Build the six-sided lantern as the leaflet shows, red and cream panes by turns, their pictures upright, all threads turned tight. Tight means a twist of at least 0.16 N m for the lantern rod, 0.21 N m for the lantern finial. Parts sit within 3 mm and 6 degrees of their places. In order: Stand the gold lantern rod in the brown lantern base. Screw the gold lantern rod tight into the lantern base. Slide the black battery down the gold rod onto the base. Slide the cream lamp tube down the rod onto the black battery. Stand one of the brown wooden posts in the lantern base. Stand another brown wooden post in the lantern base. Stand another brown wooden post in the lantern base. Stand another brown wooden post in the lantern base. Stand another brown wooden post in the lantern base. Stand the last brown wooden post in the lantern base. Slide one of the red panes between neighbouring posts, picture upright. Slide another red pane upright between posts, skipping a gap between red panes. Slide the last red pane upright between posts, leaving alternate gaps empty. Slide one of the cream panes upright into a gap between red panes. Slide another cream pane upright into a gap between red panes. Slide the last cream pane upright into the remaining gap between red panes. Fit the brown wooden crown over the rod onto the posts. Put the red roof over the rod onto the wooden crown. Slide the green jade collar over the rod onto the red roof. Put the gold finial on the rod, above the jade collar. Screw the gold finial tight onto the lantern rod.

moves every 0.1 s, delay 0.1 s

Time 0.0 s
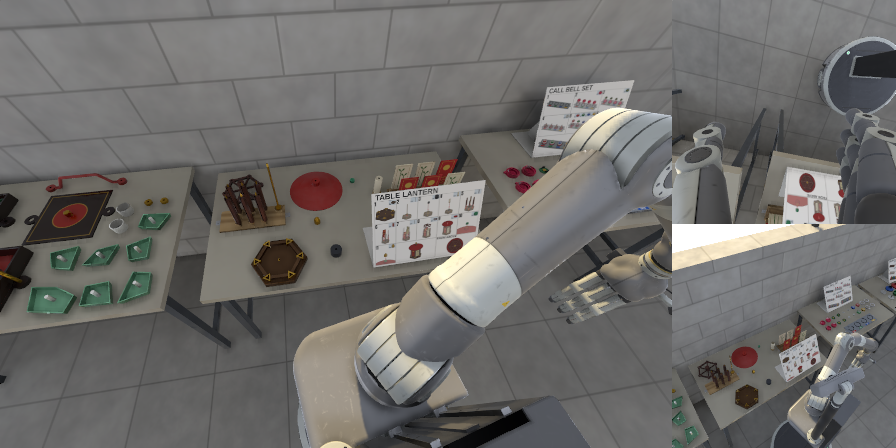C554 R673681321500600500406500467152t500408676i530590678m500590678r470590678e589559318

hold
Ri500503499r500503499
Ri500513494r500513494
Ri500520490r500520490
Ri500528483r500528483
Ri500522485r500522485
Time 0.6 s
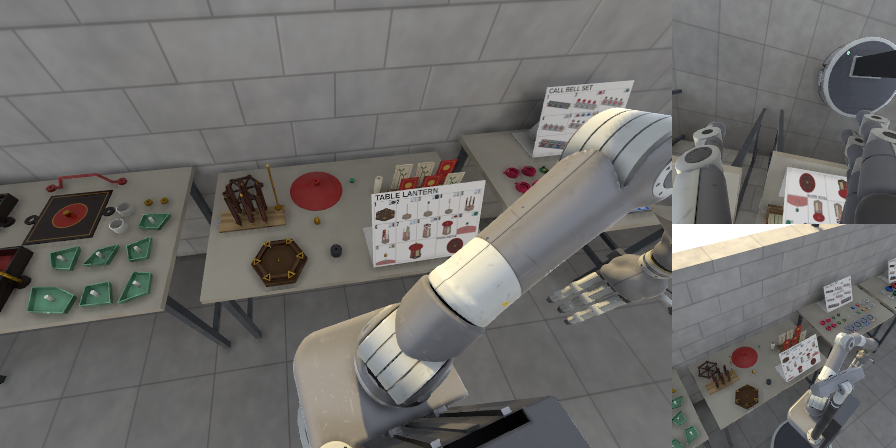C554 R673681321500600500406500467152t500408676i530605671m500590678r470605671e589559318

Ri500512491r500512491
Ri500506494r500506494
hold
Ri500503497r500503497
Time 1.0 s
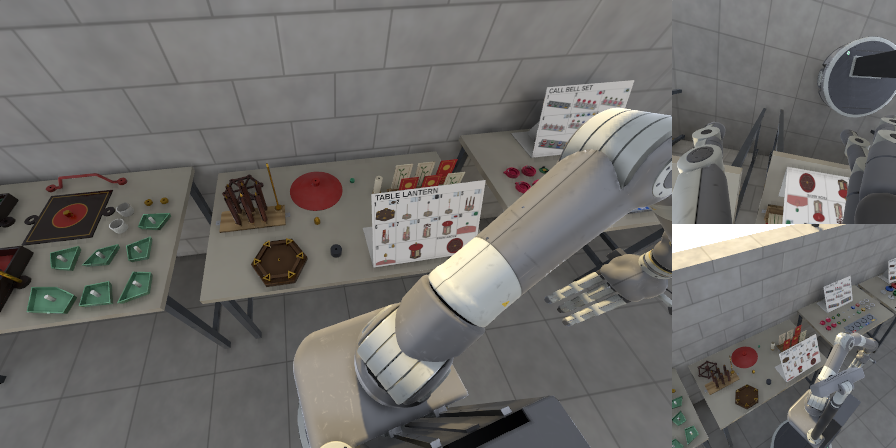C554 R673681321500600500406500467152t500407676i530622660m500590678r470622660e589559318

R500503500i500503497r500503497
R500510500i500503497r500503497e500509500
R500517500i500503497r500503497e500518500
R499522500i500503497r500503497e500522500
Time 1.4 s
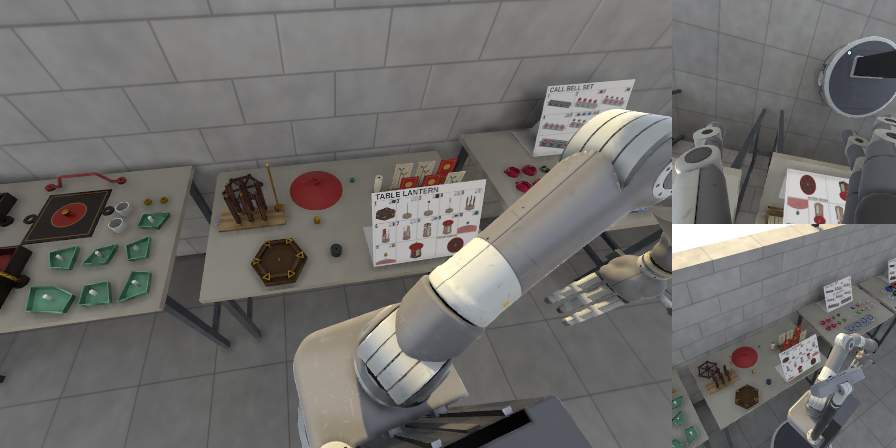C554 R673682321500600500406500467152t500407676i530619662m500590678r470619662e589559318

R500522500i500503497r500503497e500521500
R500518500i500506495r500506495e499519500
R500511500e498513499
Ri500508493r500508493
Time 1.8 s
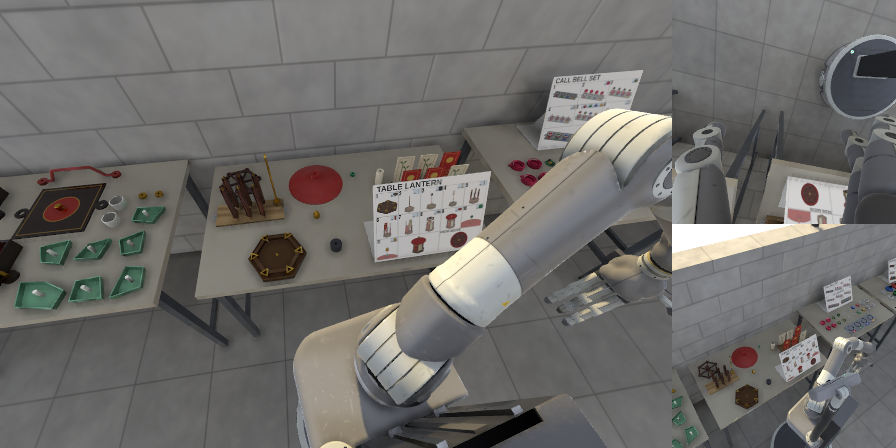C554 R673682321500600500406500467152t500407676i530620661m500590678r470620661e589559318

Ri500503497r500503497
hold
hold
hold
B503500498
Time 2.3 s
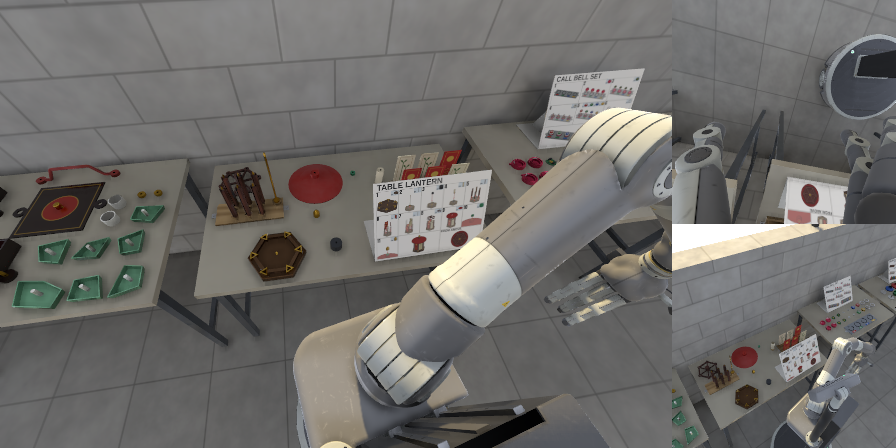C554 R673681321500600500406500467152t500407676i530624657m500590678r470624657e589559318

B514500490
B529499479
R499500502 B542499470
B550499466
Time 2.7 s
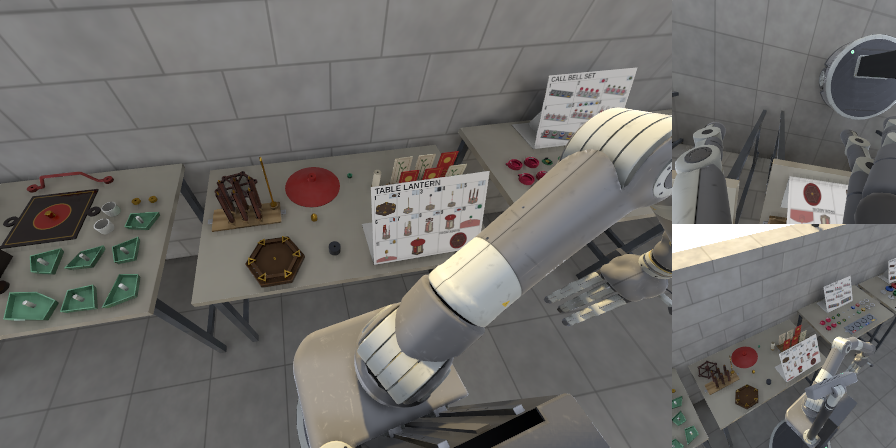C554 R673681321500600500406500467152t500407676i530624657m500590678r470624657e589559319

R500500500 B552498463
B549498463
B541499472
B528499482
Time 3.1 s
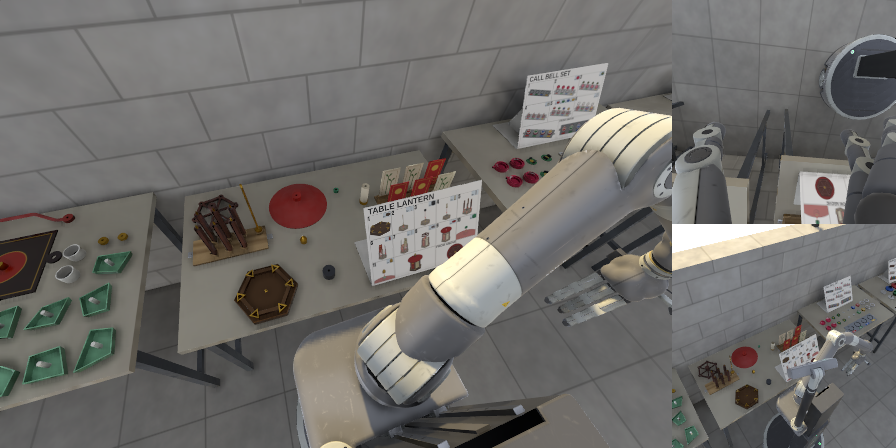C554 R673681321500600500406500467152t500407676i530624657m500590678r470624657e589559318

R500500500 B512500491
hold
hold
hold
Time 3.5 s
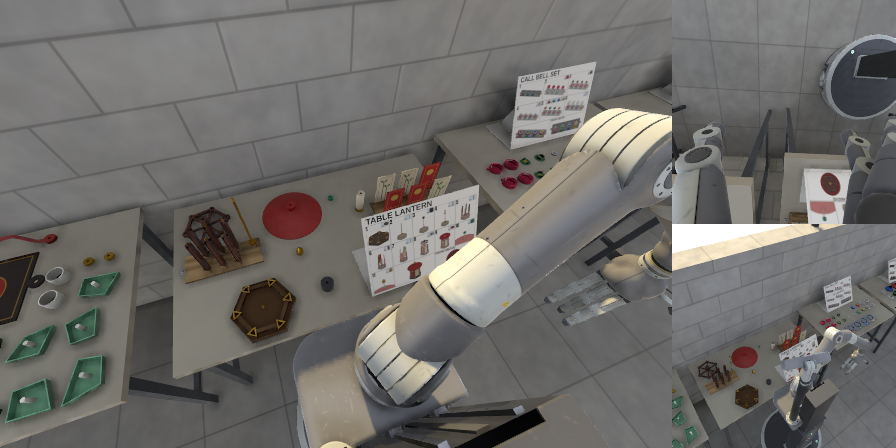C554 R673681321500600500406500467152t500407676i530624657m500590678r470624657e589559318

hold
hold
hold
R489498504500494500500t500507500m500493500
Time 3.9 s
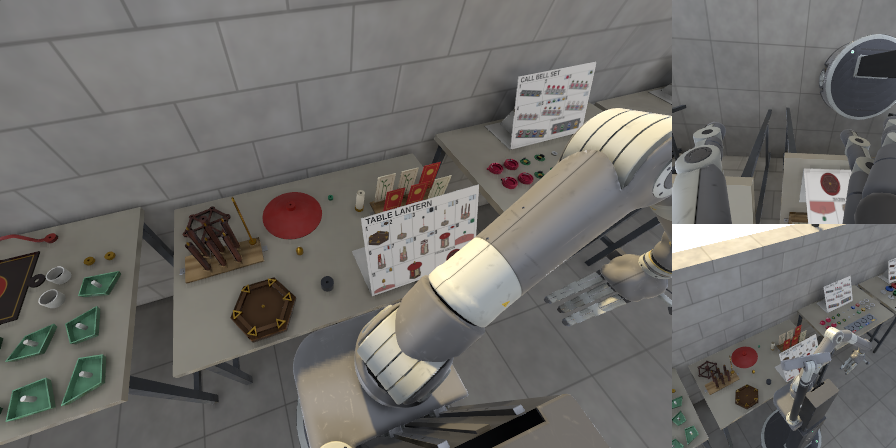C554 R673681321500600500406500467152t500407676i530624657m500590678r470624657e589559318

R476496507500487500500t500512500m500488500
R462493511500480500500t500511500m500489500
R452491514500475501500t500509499m500490499
R447490515499472501500t500508499m500490499
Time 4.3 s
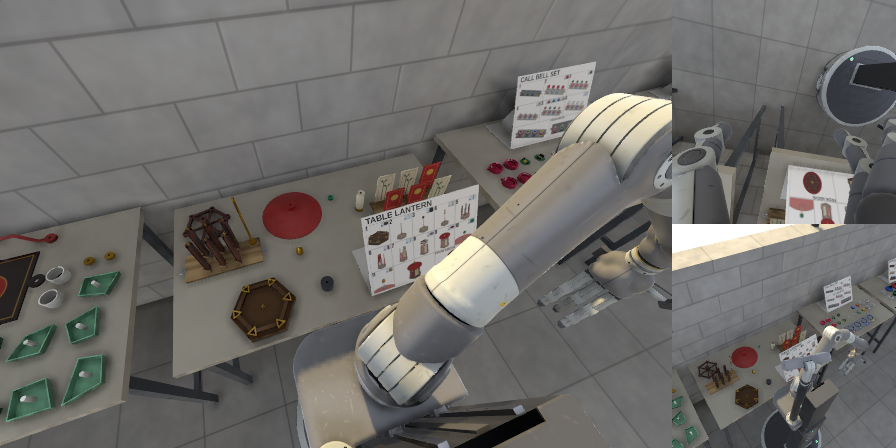C554 R663680324500600500414500450138t500418677i530624657m500579679r470624657e583553317

R446490516499471501500t500507500m500489500
R445490516499471501500t500507500m500488500e467475486
R445490516499471501500t500507500m500488500e468477484
R445490516499470501500t500507500m500488500e468480484
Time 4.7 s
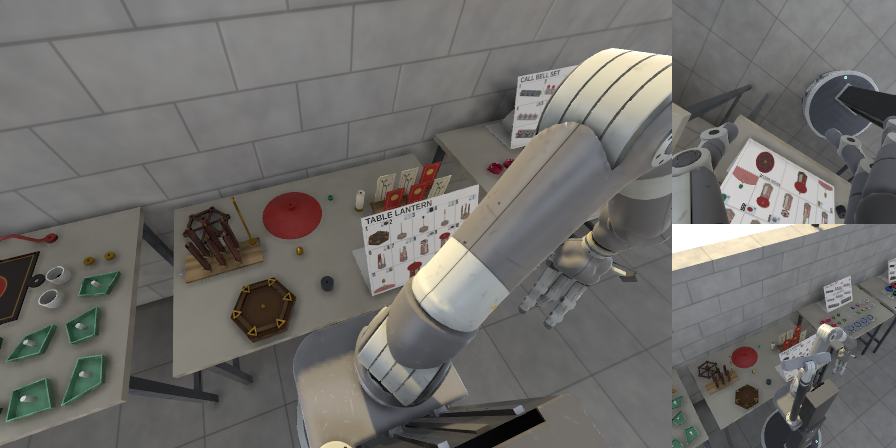C554 R639675331500600499444500417117t500426676i530624657m500566678r470624657e567541312

R445490517499470501500t500508499m500488500e469482484
R444490517499471501500t500508499m500488500e471484483
R445491516499471501500t500509500m500488500e472487483
R445491516499471501500t500509500m500488500e473489482
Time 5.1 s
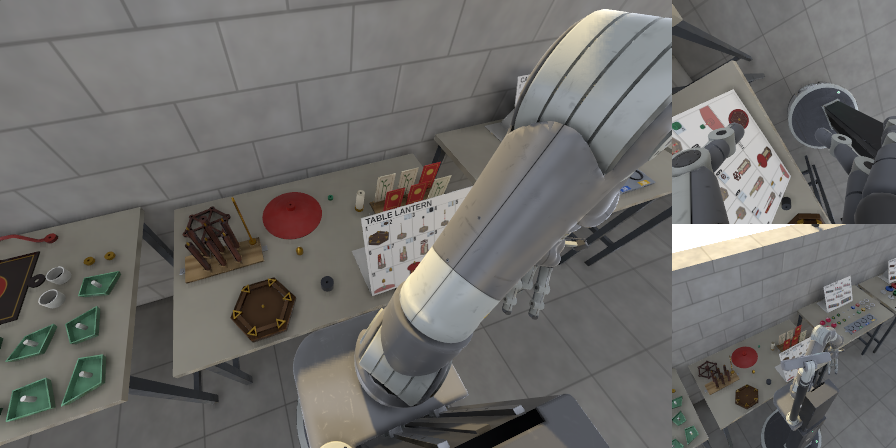C554 R614671338501600498487499401094t500435676i530624657m500552678r470624657e553532304

R445490516499471501500t500510500m500488500
R445490516499471501500t500510500m500488500
R445490516499471501500t500510500m500488500
R445490516499470501500t500511500m500488500
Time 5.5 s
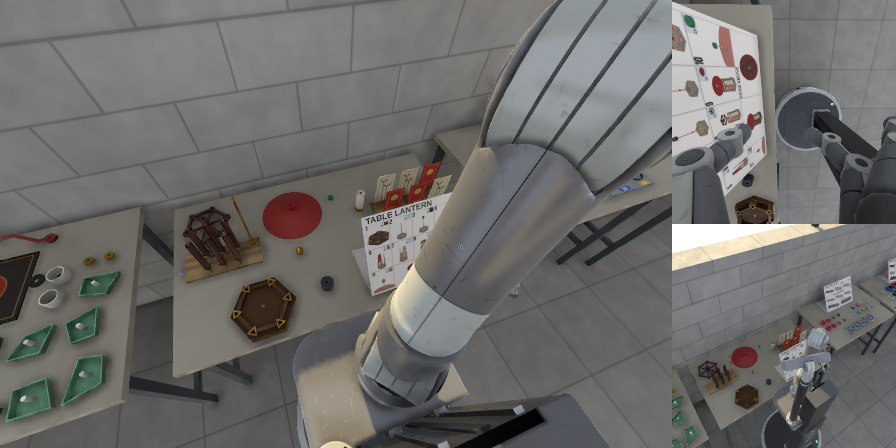C554 R590666345502600498533497406069t500445676i530624657m500538678r470624657e541527295

R445491516499470501500t500512500m500495500
R445491516499471501500t500512500m500495500
R446490517500471501500t500512500m500496500
R445490516500471501500t500512500
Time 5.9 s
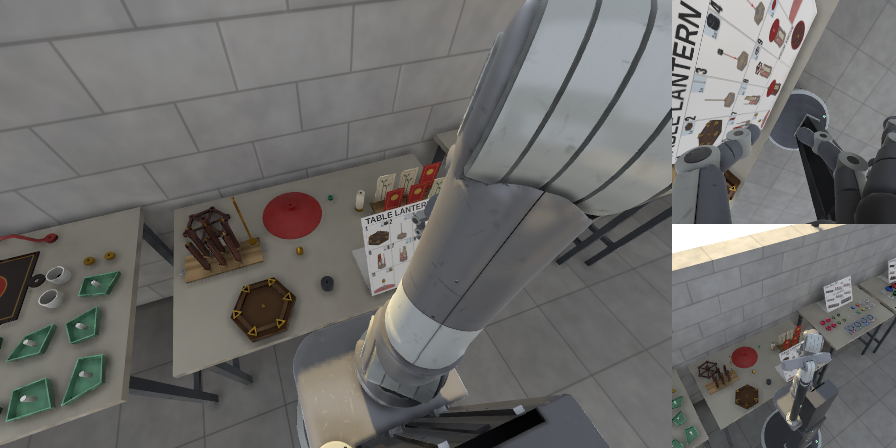C554 R565662352504600497572495431047t500457676i530624657m500528678r470624657e533525288

R445490516500471501500t500512500m500498500
R445491516499471501500t500503499m500495498
R445491517500471501500t500509497i500495504m500484494r500495504
R445490517500471501500t500502500i500501500m500498500r500501500
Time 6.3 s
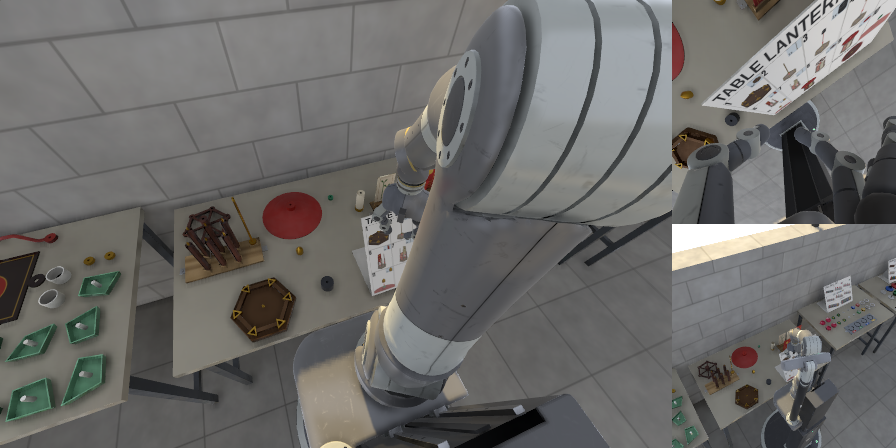C554 R540658359505600498595495470031t500469676i530624657m500524678r470624657e529525285

R445490516500470500500t500508498i500497503m500493498r500497503
R445490516500470500500t500500501i500503498m500509503r500503498
R445491516500471501500t500501501
R446491516500471501500
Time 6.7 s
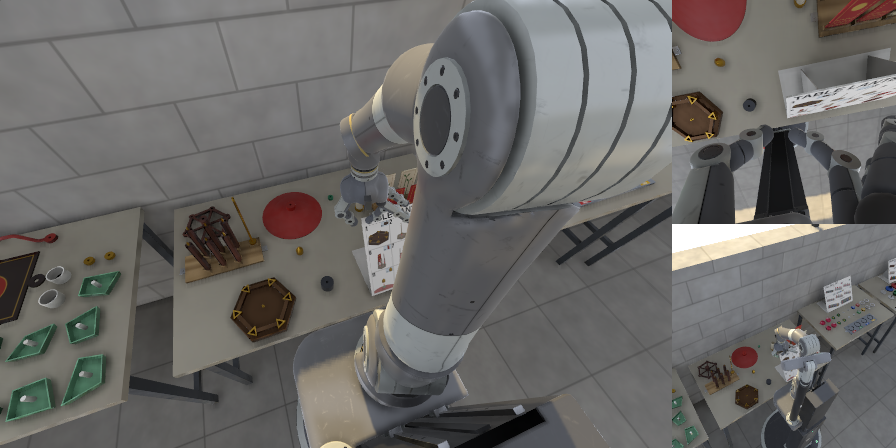C554 R515653366507600501598493516019t500474674i530623658m500516676r470623658e526525287

R446490517500471501500m500504501
R445490516500471501500
R445491516500471500500
R446491516501471500500
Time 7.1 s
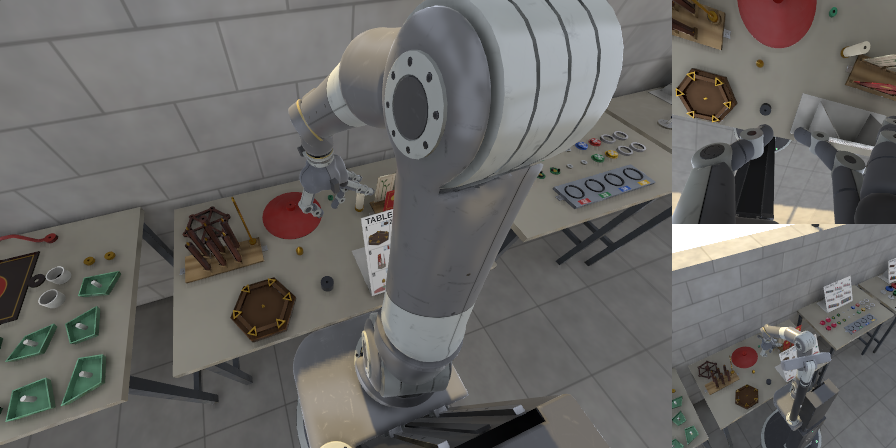C554 R491649373506600503581494558027t500473676i530624658m500524678r470624658e522526295

R446491516501470501500
R446490516500470501500e491509527
R445490516500471501500e490511529
R446491517501471501500e487513529
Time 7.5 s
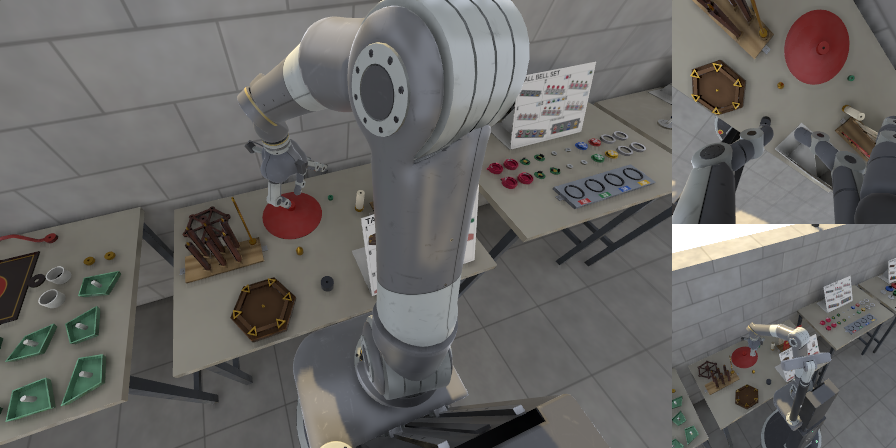C554 R466645380504600506546493589027t500473676i530624658m500524678r470624658e518530307

R446492516501471500500
R445495515501471501500
R446499516501471501500
R451507515501473501500
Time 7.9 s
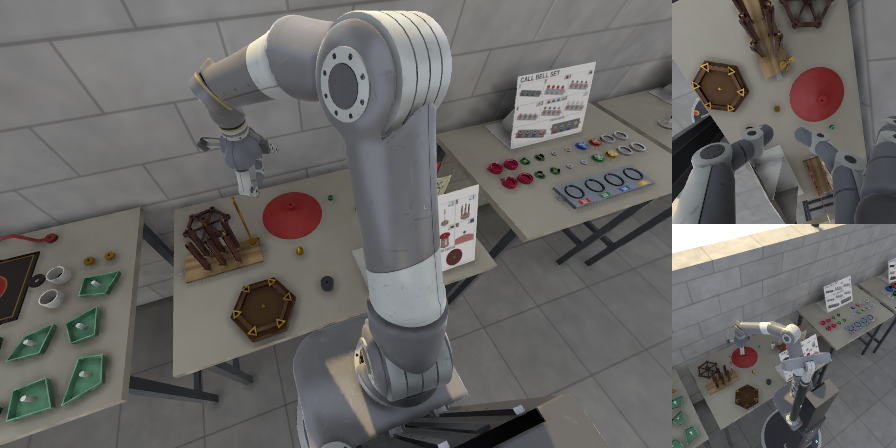C554 R441641387501600507502493600027t500473676i530624658m500524678r470624658e510537320

R457515513501477501500
R469522509501483501500
R481527506501489501500
R491524503501495501500
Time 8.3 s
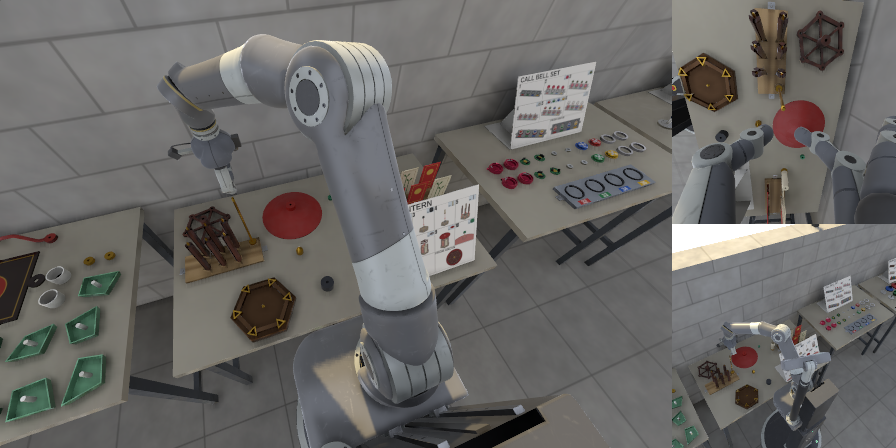C554 R422647392498600507466493594027t500473676i530624658m500524678r470624658e500548332

R497518501
R500511500501500501500
R501507500
hold
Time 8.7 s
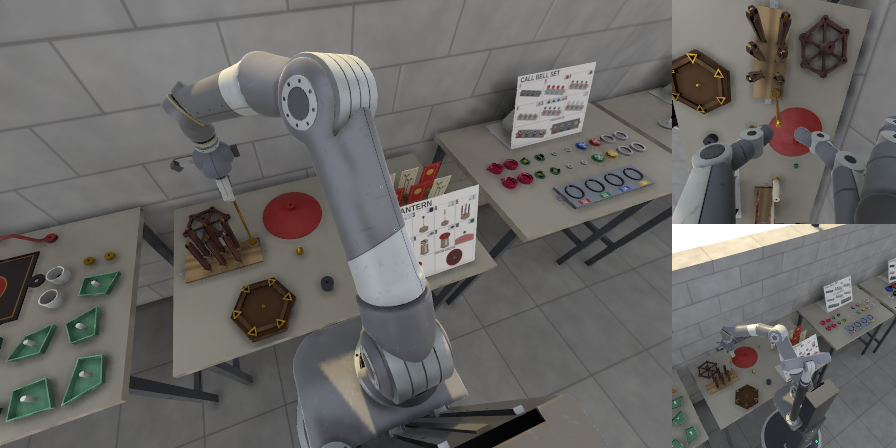C554 R419656393497600508462492592027t500473676i530624658m500524678r470624658e498551335

R501501500500500500500
hold
hold
hold
R502509498
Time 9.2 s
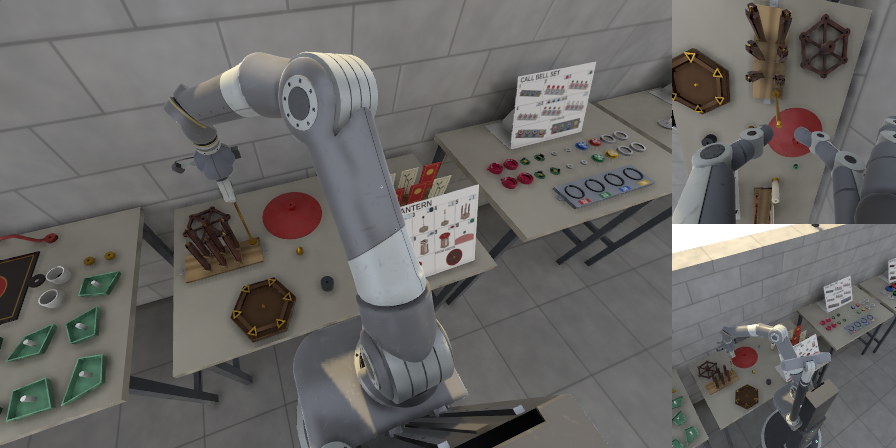C554 R420656393497600508462492592027t500473676i530624658m500524678r470624658e498551336

R504519496
R503526497e501507508
R501526499
R501521500
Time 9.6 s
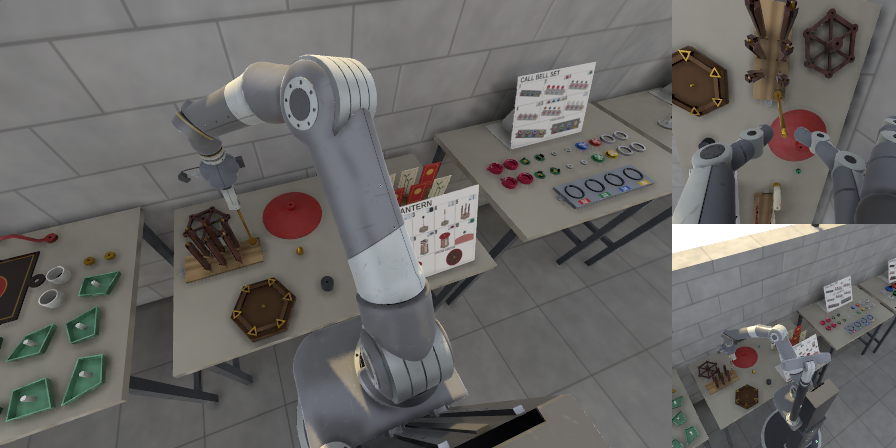C554 R421665392497600508462492592027t500473676i530624658m500524678r470624658e498553337

R501515499t500504500m500496500
R500509500t500505500
R500506500m500495500
Rt500505500m500495500
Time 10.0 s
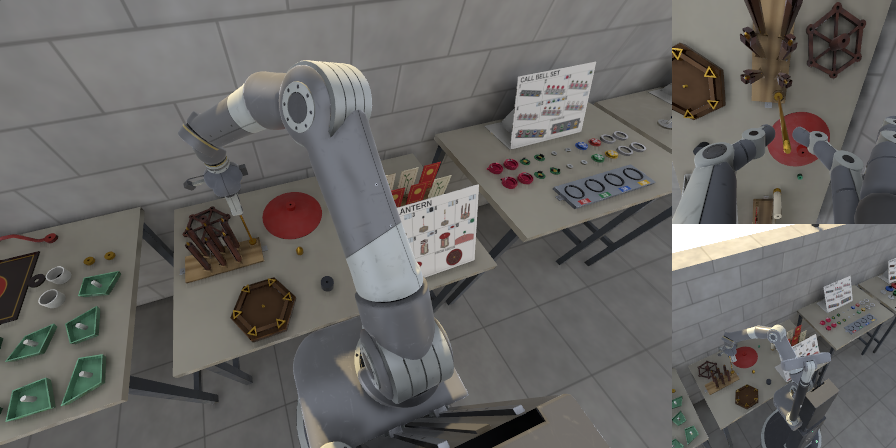C554 R421671392497600508462492592021t500477676i530624658m500521678r470624658e496555340

Rt500505500m500495500
Rt500505500m500495500
Rt500505500m500495500
Rt500505500m500495500
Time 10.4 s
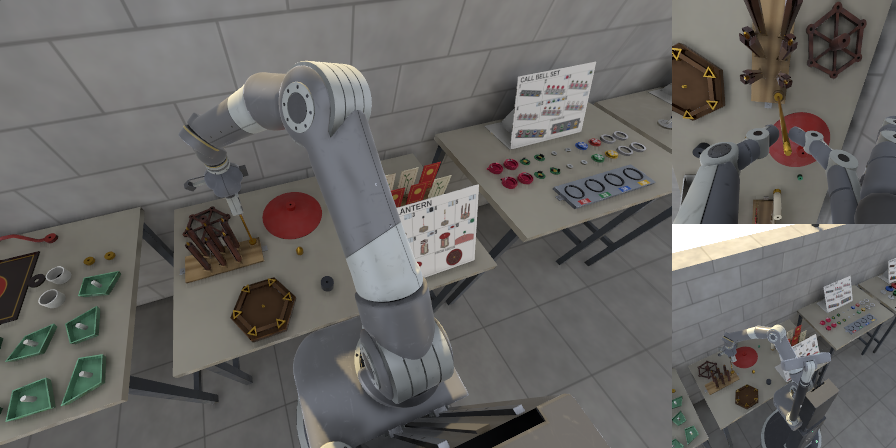C554 R421672392497600508462492592010t500482676i530624658m500516678r470624658e496556340

Rt500505500m500495500
Rt500505500m500495500
Rt500501500m500499500
Rt500508497i500499501m500487494r500499501
R500497500t500516492i500495504m500474486r500495504
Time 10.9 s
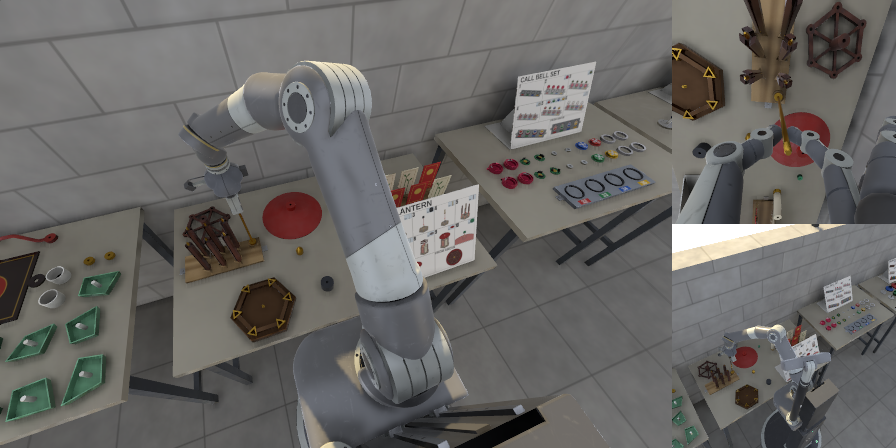C554 R421672392497600508462492592003t500486676i530624658m500512679r470624658e496556340

R500492500t500522488i500491507m500466480r500491507
R500484499t500522488i500492507m500468481r500492507
R501478499500499500500t500523488i500492506m500467480r500492506
R501472498500496500500i500492506r500492506
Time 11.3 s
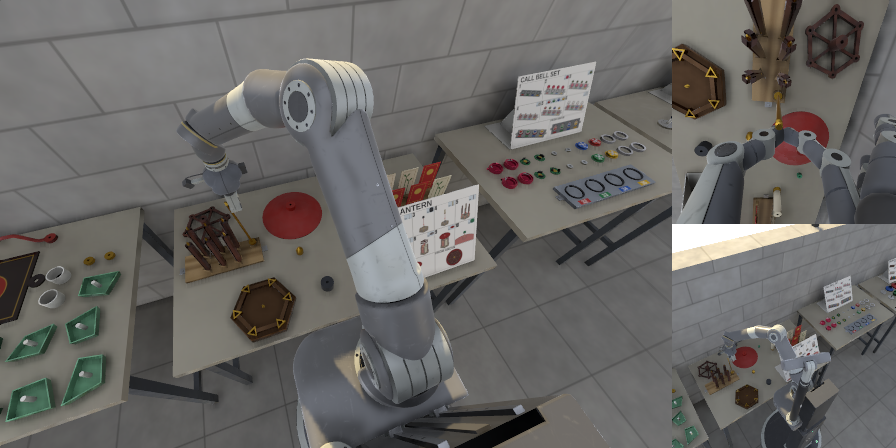C554 R421668392497600508462492592000t500490674i530617664m500506676r470617664e497554338

R502469495500492500500t500522488i500492505r500492505
R503471492500488500500i500492505r500492505
R504476488500484499500i500493504r500493504
R505483486500479499500t500519489i500492505m500470482r500492505
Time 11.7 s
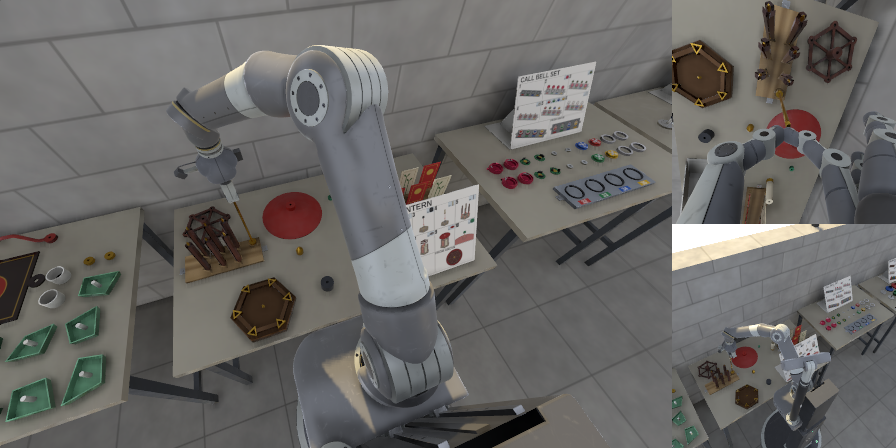C554 R421655389495600508451491587000t500490674i530607670m500506676r470607670e501548334

R505489483499475500500t500514493i500492505m500478488r500492505
R507494481499472500500t500508496i500491504m500487494r500491504e516493497
R507497480500471499500t500501498i500491504m500496498r500491504e515494497
R506499480500470499500t500497500i500497501m500503501r500497501
